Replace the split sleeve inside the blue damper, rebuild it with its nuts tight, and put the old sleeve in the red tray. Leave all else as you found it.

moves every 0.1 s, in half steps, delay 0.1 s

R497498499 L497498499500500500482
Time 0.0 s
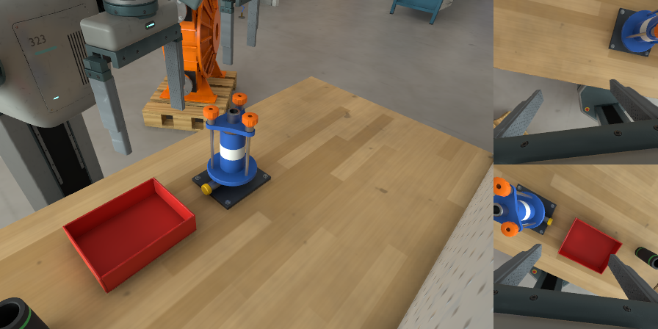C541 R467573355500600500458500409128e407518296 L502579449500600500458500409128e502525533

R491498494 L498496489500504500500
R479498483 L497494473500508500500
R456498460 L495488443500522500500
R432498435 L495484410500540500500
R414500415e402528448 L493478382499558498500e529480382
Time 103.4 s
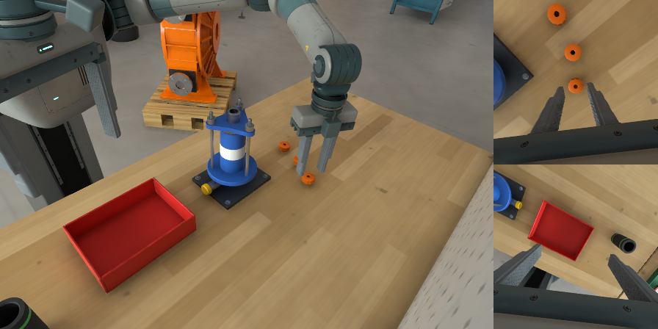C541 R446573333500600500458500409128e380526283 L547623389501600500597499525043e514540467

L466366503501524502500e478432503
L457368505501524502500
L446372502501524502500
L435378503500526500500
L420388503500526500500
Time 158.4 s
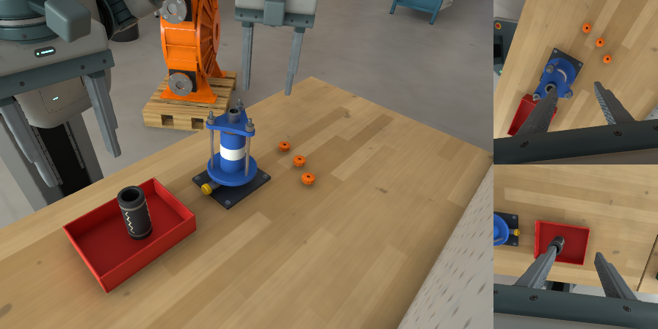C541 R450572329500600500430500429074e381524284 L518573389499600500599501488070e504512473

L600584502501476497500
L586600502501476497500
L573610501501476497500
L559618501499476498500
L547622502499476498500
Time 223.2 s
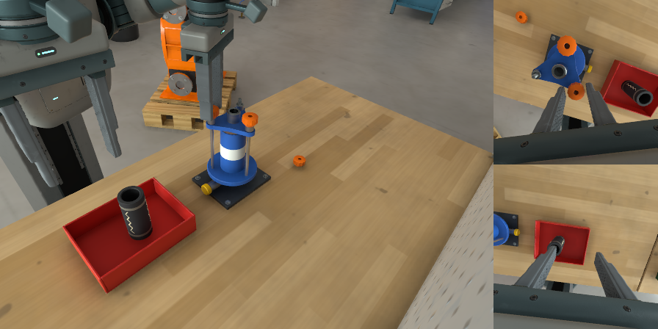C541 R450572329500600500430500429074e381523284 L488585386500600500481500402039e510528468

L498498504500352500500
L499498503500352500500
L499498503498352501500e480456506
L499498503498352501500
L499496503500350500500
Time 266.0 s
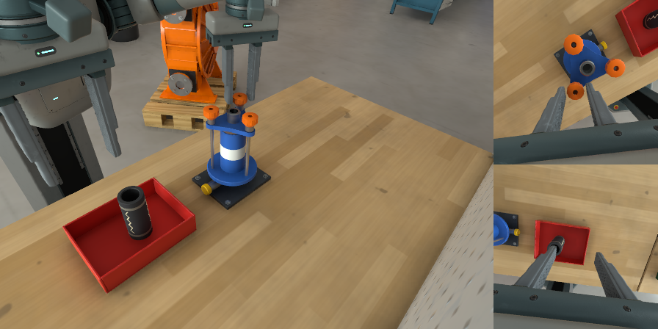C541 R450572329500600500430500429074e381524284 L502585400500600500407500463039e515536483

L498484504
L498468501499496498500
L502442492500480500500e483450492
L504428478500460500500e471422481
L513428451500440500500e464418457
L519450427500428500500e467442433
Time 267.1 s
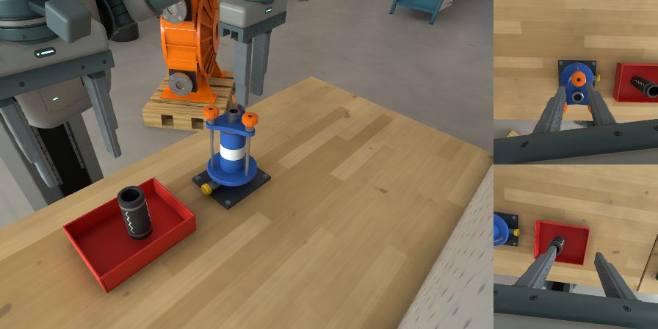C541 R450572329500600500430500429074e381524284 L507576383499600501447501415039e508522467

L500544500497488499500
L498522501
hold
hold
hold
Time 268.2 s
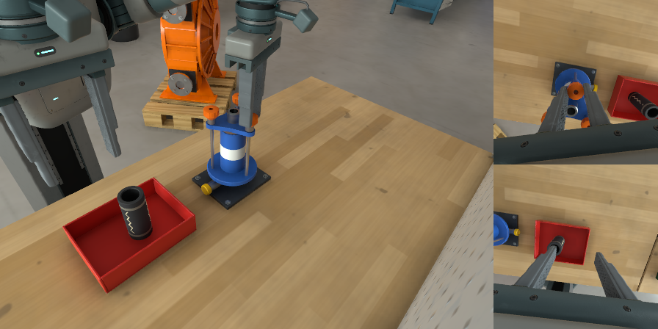C541 R450572329500600500430500429074e381524284 L507585381500600500457500410030e509527466

hold
L498500504500522500500
L498500504500554500500
L499500503499584498500e505516497
L499500503499598498500
L499500503499582498500
L499500503500550500500
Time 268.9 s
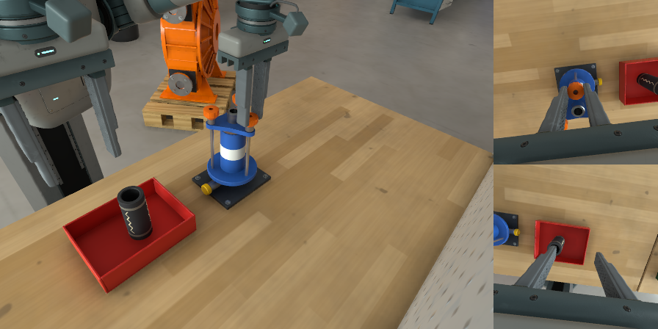C541 R450572329500600500430500429074e381524284 L507585381500600500427500432030e510529466

hold
hold
L498500504500504500500
L498500504500504500510
hold
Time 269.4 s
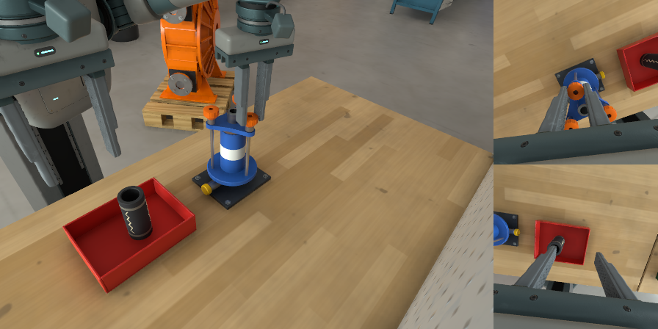C541 R450572329500600500430500429074e381524284 L507585381500600500414500448030e511530465

hold
L499490503
L498478504
L493454504499494498500
L484432508499482498500
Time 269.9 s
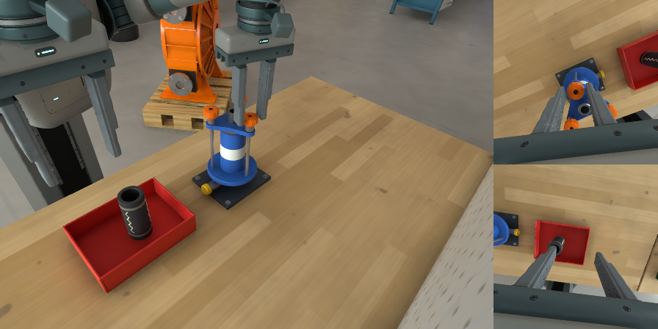C541 R450572329500600500430500429074e381524284 L507584381500600500414500450040e510530465

L461424514500468500500
L434434520500458500500
L414468526500452500500e485458513
L410508527500450500500e491472516
L425544524501456502500e501494512
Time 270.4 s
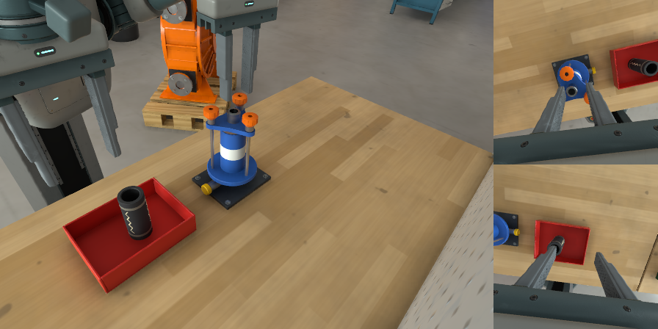C541 R450572329500600500430500429074e381524284 L498572383501600500427500432040e507521467

L449566517499466503500e509516506
L473568511499478503500
L489554505
L497534502
hold
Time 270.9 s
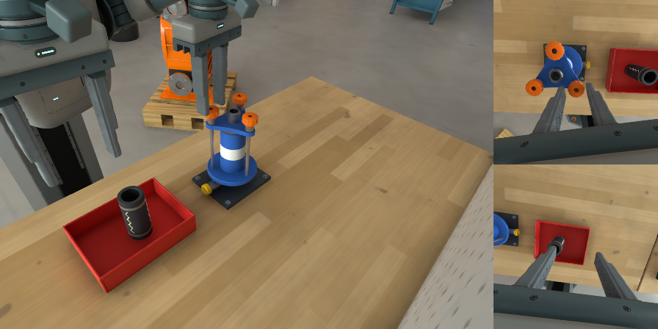C541 R450572329500600500430500429074e381524284 L488583386500600500445500417040e508522469

L498504504500500500500
hold
hold
L499498503
hold
hold
L499498503
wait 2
L499498503500500500460
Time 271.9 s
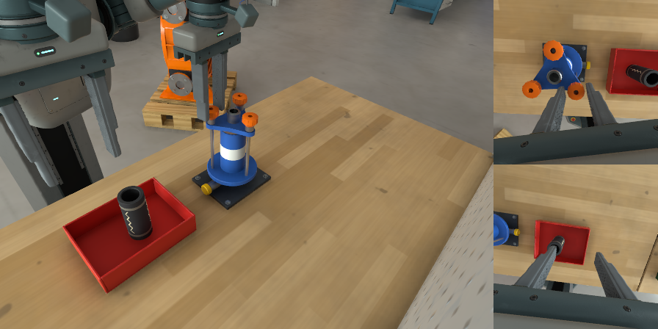C541 R450572329500600500430500429074e381524284 L488585386500600500445500416040e508523469

hold
hold
hold
L501498504500506500500
L501498504500536500500
L501498504500568500500
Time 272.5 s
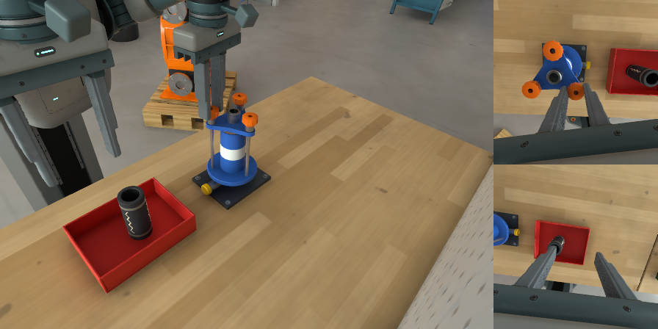C541 R450572329500600500430500429074e381524284 L488585386500600500444500417029e508523469

L502498503500594500500e509526492
L502498503499594498500
L501498504499568498500
hold
hold
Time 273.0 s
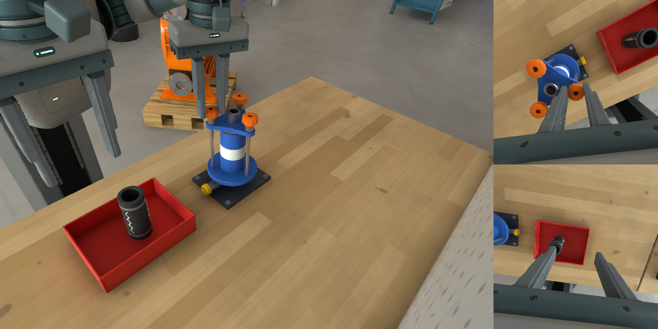C541 R450572329500600500430500429074e381524284 L488585386500600500409500458030e510527468

hold
L499498503500500500500
hold
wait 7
L499498503500500500511
hold
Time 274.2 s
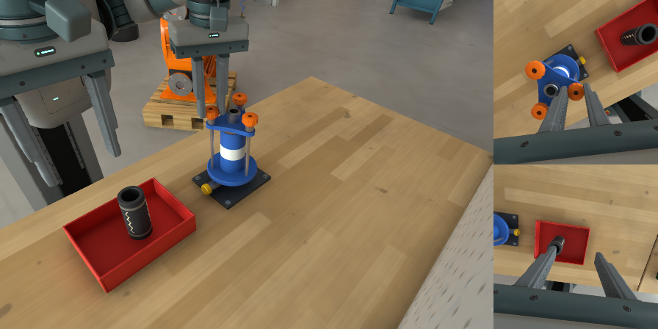C541 R450572329500600500430500429074e381524284 L488585386500600500408500460030e510528468

hold
hold
L498494504500502500500
L498480504500504500500
L502462506
L507438514500496500500
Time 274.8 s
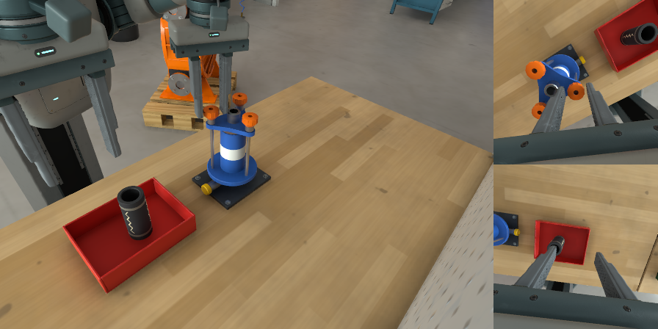C541 R450572329500600500430500429074e381524284 L488585386500600500408500461041e510527468

L517424529500488500540
L535424556499476498540
L550434582500468500540e499470578
L564450599500464500516e504480596
L569460606500462500500e503488601
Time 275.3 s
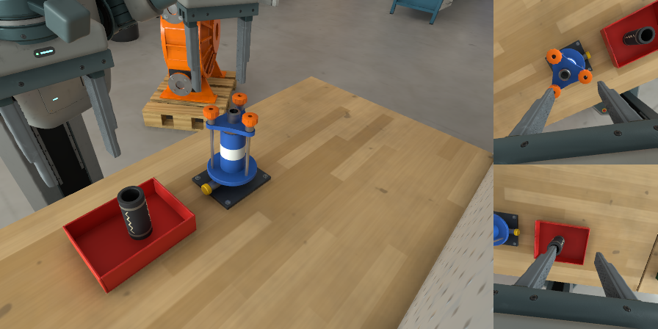C541 R450572329500600500430500429074e381524284 L493571393500600500413500451082e509521476

L571472609502462499500e503498601
L571478609502462499500e493486604
L569482606500464500500e487484603
L563486597500468500500e486488591
L548490579500478500500
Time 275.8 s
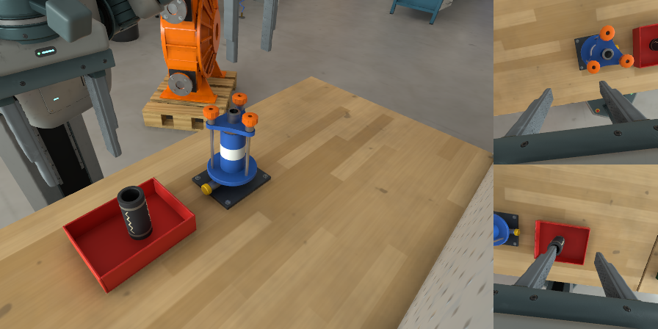C541 R450572329500600500430500429074e381524284 L508565416500600500429500429090e508518499

L533494553502488499500
L516496528
L507498510502498499500
hold
hold
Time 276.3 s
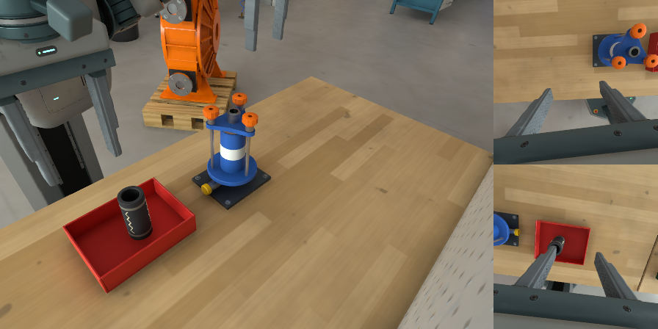C541 R450572329500600500430500429074e381524284 L515564426500600500437500422090e507518509

hold
hold
hold
hold
hold
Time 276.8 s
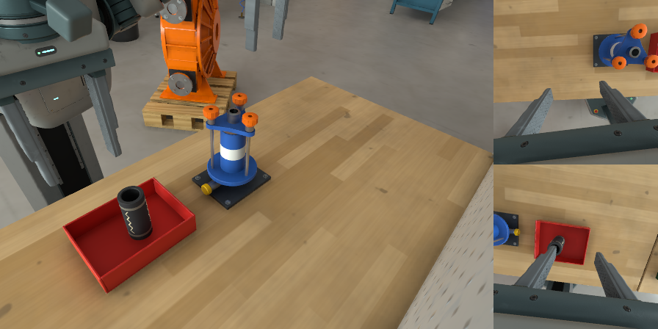C541 R450572329500600500430500429074e381524284 L515564426500600500437500422090e507518508

hold
hold
hold
hold
hold
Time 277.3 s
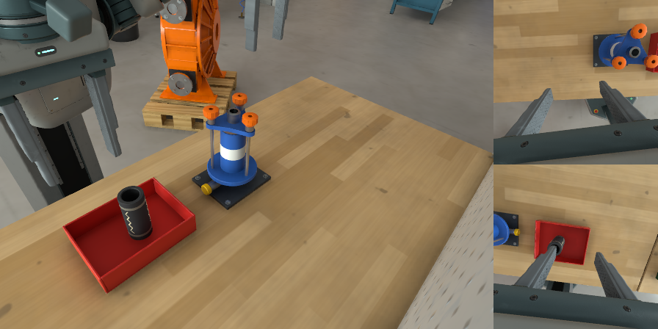C541 R450572329500600500430500429074e381524284 L515564426500600500437500422090e507518508

done
